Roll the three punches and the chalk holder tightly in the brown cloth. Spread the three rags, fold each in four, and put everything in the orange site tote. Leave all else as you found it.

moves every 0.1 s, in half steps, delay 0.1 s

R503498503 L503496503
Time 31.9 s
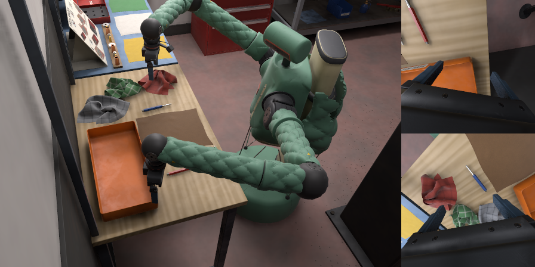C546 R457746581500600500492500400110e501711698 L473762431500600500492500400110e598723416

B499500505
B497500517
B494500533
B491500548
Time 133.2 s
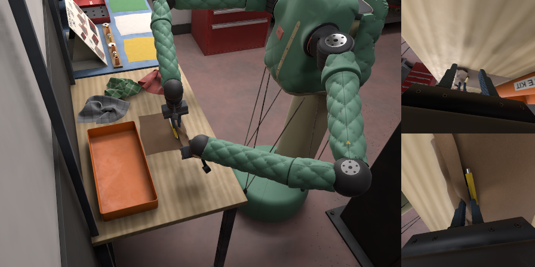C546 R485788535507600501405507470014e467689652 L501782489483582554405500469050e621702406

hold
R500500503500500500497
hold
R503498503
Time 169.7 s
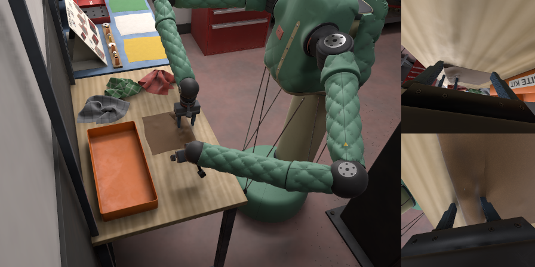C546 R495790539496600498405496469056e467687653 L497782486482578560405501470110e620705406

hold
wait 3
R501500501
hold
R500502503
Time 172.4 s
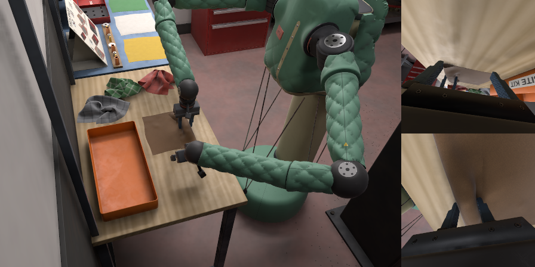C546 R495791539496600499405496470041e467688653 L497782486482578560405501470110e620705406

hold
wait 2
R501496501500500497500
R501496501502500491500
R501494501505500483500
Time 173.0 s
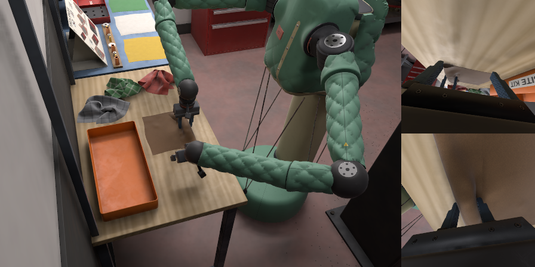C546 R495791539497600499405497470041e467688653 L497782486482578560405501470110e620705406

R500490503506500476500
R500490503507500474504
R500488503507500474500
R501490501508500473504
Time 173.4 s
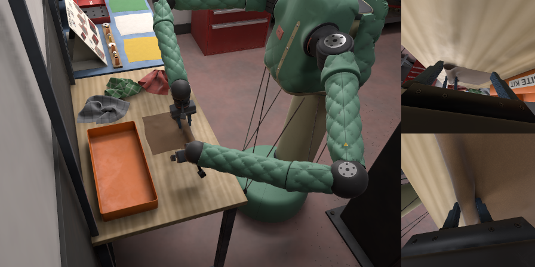C546 R495790539512599503405513470036e468691654 L497782486482578560405501470110e620705406

R501490501508500473504
R500490500508500473504
R499490501508500473504
R499490501510500474504
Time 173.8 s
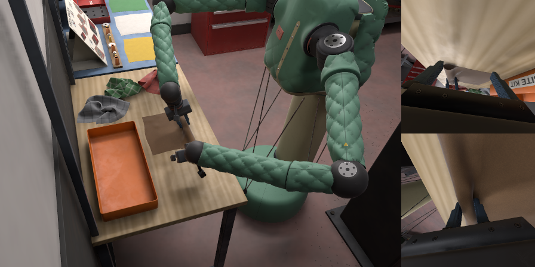C546 R495788539531594509410533471027e468695653 L497782486482578560405501470110e620705406

R499488501510500474500
R497488500507500474500
R496488502507500474500
R497492503508500473500e505530470
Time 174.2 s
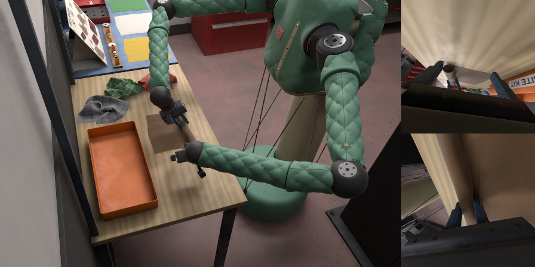C546 R494787538549586515418551474027e469701651 L497782486482578560405501470110e620705406

R499494501510500474500
R497492500507500477500
R499494501505500486500
hold
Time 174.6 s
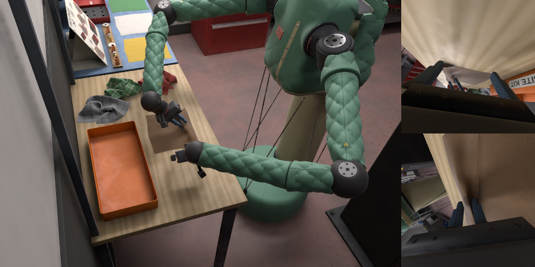C546 R493786538564574520429567477021e469705648 L497782486482578560405501470110e620705406

hold
hold
hold
hold
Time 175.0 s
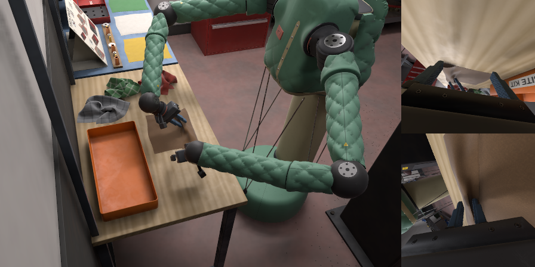C546 R493785538566573521431569478021e470706647 L497782486482578560405501470110e620705406

hold
hold
hold
hold
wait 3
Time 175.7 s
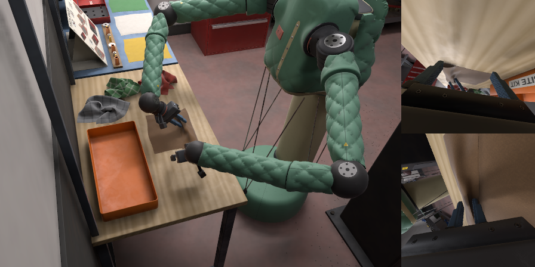C546 R493786538566573521431569478021e470706647 L497782486482578560405501470110e620705406

hold
hold
hold
hold
hold
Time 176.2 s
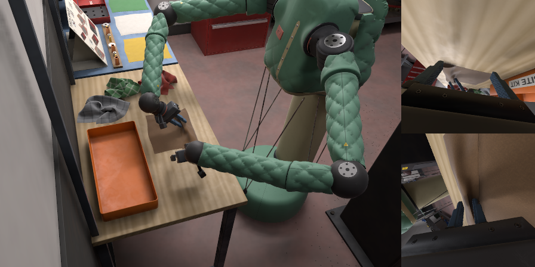C546 R493786538566573521431569478021e470706647 L497782486482578560405501470110e620705406

hold
hold
hold
hold
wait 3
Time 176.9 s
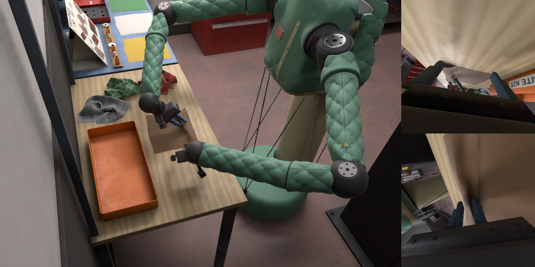C546 R493786538566573521431569478021e470706647 L497782486482578560405501470110e620705406

hold
hold
hold
hold
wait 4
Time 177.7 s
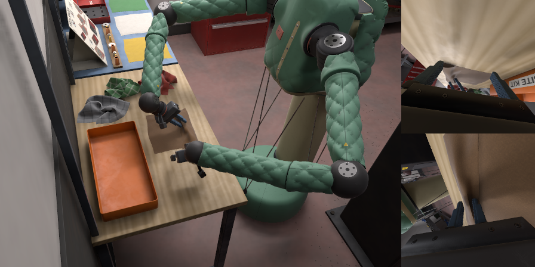C546 R493786538566573521431569478021e470706647 L497782486482578560405501470110e620705406

hold
hold
hold
hold
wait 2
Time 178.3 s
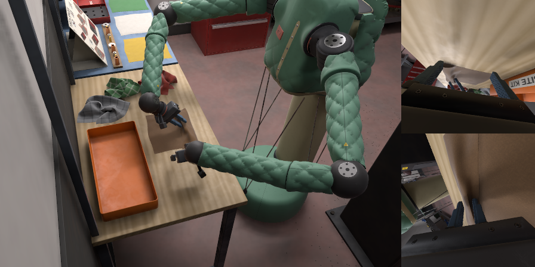C546 R493786538566573521431569478021e470706647 L497782486482578560405501470110e620705406

hold
hold
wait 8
R496492502499500501526 L499496504497500500460
R487486502499500504500 L492496506493500499460
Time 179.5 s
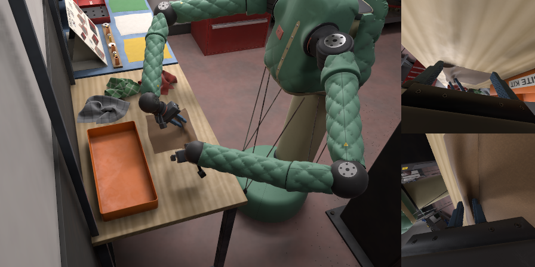C546 R493786538566573521431569478021e470706647 L497782486482578560405501470110e620705406

R473478503496500510500 L482496511487500496460
R461474505495500517500 L472496513481500494460
R451478513491500525500 L466496517474500493461
R449488521490498529500 L463496520471500493500
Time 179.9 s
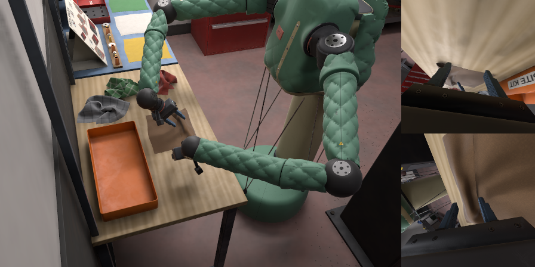C546 R487782538560577519426563477047e469702649 L493782488484583553405501470070e614704407

R449498527490498532500 L460498523470500492500
R449502530489500533500 L460500523470500492500
R448506531489500533500 L460504526470498492500e405492531
R448506531489500533500 L460504529473500492500e400488537
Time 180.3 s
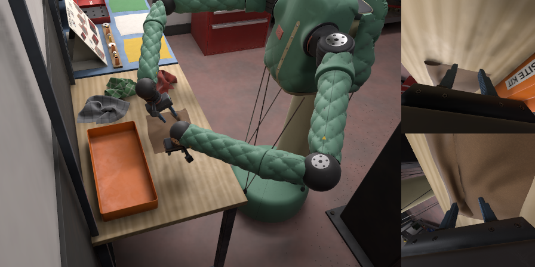C546 R476782543542590513415544472047e468695656 L485782492489593535405500470048e598702411

R449504530489500533500 L460504529473500492500e402492541
R448502531489500533500 L460506529470500492500
R451504531489500533500 L462508528471500490500
R452508529490500532500e503486530 L466510526475500491500
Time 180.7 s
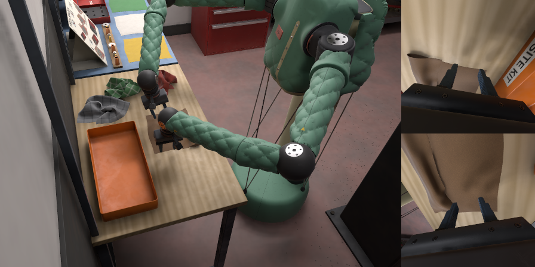C546 R465783549519598506407520470047e468689666 L476784497495599515405500470048e580700418

R463518523493500526500e501496517 L474514523481500494500
R475526515495500517500e500508503 L485520516486500498500
R490528508498500509500 L495524509
R496514502 L495508506
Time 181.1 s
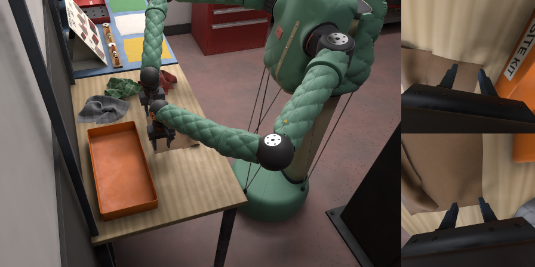C546 R457788554502600501405502469047e468687671 L471788502500600501405500470048e567700425

L502504504500500500500
R503502503 L503500503
hold
hold
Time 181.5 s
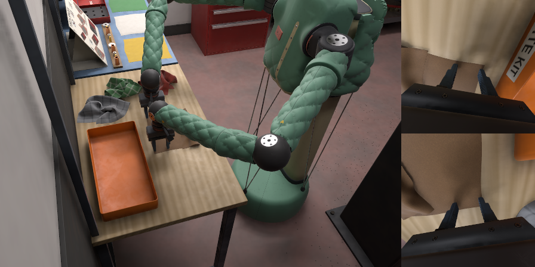C546 R456790554500600500405500469047e469688671 L470790502500600500405500470048e566701426

hold
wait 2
R501498501 L501498501
R501504501 L503504503
R501508501 L502510504
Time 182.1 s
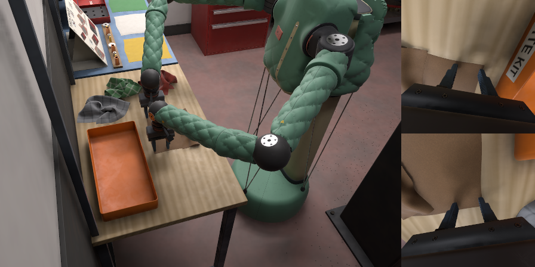C546 R456790554500600500405500469047e468688671 L470790502500600500405500470048e566701426

R503508503 L500508503
R503504503 L501504501
L501504501
hold
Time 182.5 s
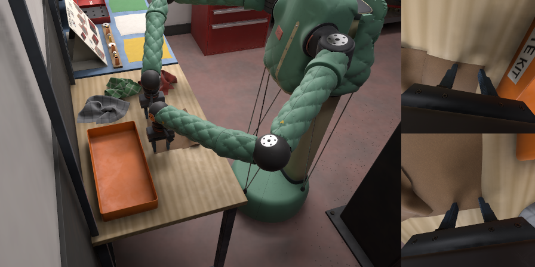C546 R456791554500600500405500469047e468689671 L470791502500600500405500470048e566702426

L501502501
hold
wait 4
R503504503500500500490 L501502501500500500490
R504502504500500500490 L506502503500500500490
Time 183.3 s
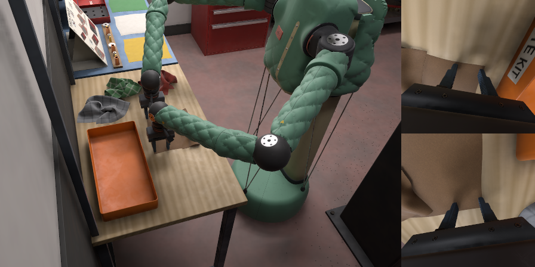C546 R456791554500600500405500469047e468689671 L470791502500600500405500470048e566702426

R509502505500500500490 L507502504500500500490
R510502507500500500492 L512500505500500500490
R513502506 L512500505500500500491
hold
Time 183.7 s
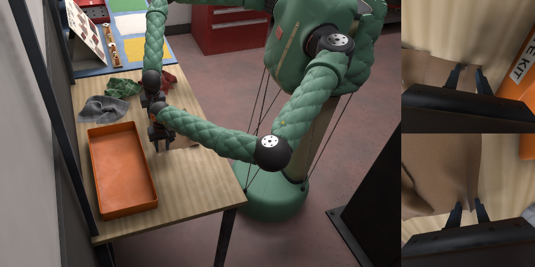C546 R457791554500600500405500469030e469689671 L471791503500600500405500470030e566702426

L504500504500500500503
L503500503
hold
R503502503500500500503
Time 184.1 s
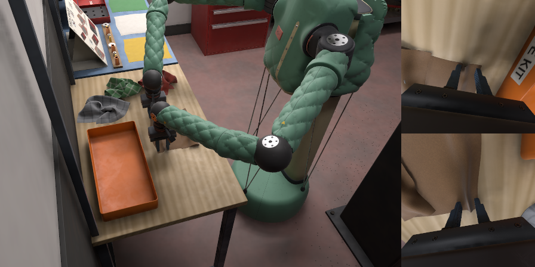C546 R458791554500600500405500469030e469689671 L472791503500600501405500470032e567702426

R503502503500500500503
R503502503500500500503
R503502503500500500497
hold
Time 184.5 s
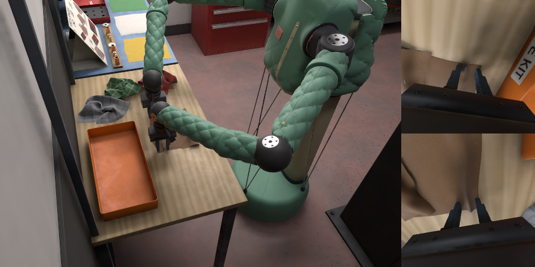C546 R458791554500600500405500469030e469689671 L472791503500600501405500470032e567702426

hold
hold
hold
R504502504500500500490 L503500503499500499490
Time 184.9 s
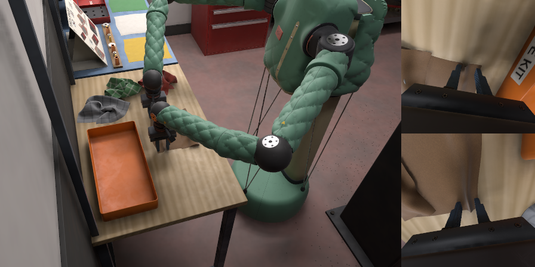C546 R458791554500600500405500469030e469689671 L472791503500600501405500470032e567702426

R506502505500500500490 L507500504499500499490
R509502505499500499495 L512500505499500501490
R513502506 L513500506
R513502506 L512500505500500500500
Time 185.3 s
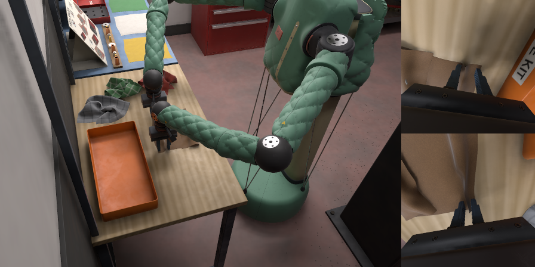C546 R459791555500600500405500469015e469689672 L473791503500600500405500470029e567702426

L506500503500500500491
hold
hold
L500500503500500500504
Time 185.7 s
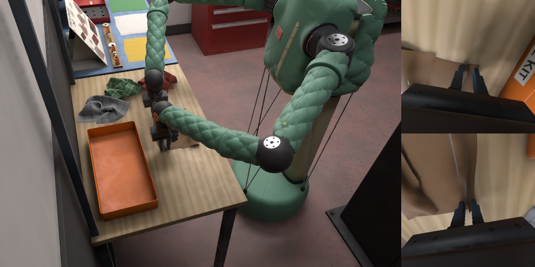C546 R460791555500600500405500469015e469689673 L474791503500600500405500470014e568702425

L500500503
hold
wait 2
R503502503500502500493 L503500503500500500493
R506502505500502500493 L507500504500500500493
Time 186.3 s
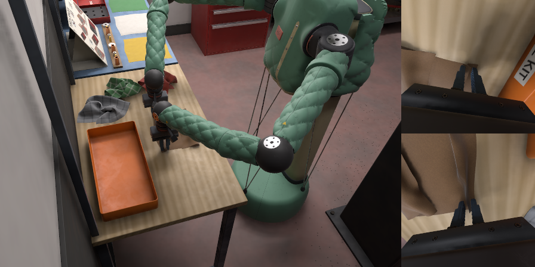C546 R460791555500600500405500469015e469689673 L474791503500600500405500470015e568702425

R510502507500500500494 L509500505499500499493
R513502506 L512500505499500499495
R510502507 L510500507
hold
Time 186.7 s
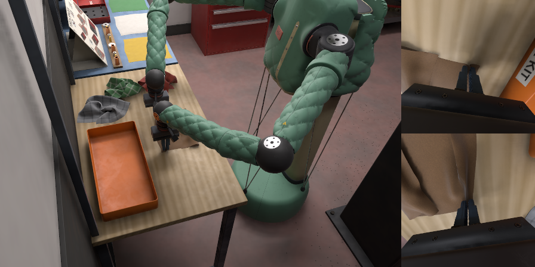C546 R461791555500600500405500469004e469689673 L475791504500600500405500469006e568702425

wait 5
R503500503
R503496503 L503496503499500501500
R504488504500500503500 L503488503
R504474504499500504495 L504474504499500504500
